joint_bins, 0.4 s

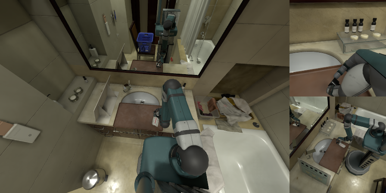R joints -14 78 123 -74 56, 474 137 842, 31 59 -75, 88 -47 0, 10, tips 15 29 125, 15 65 126, 6 44 70. Torso joints 813. Base. Head 8 55. Camera 12 183 1755, 57 8 -82, 14 -99 0

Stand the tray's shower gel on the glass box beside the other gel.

121 104 139 142 128 0 128 129 128 129 126 128 128 128 128 128 128 128 128 128 128
